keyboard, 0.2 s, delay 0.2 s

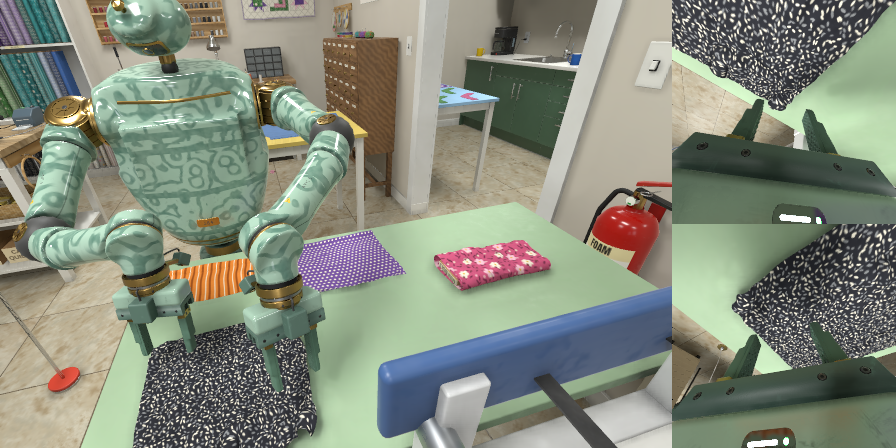R -327 478 400, 4 98 -21, 100 -4 1, 70. L -86 459 326, 10 94 -34, 81 12 58, 55. Base. Camera 1338, -3 51 86, 100 5 0

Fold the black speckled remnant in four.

R> a1 r7 s8 i1 e8 l1 L> a2 r2 w7 i2 q6 j2
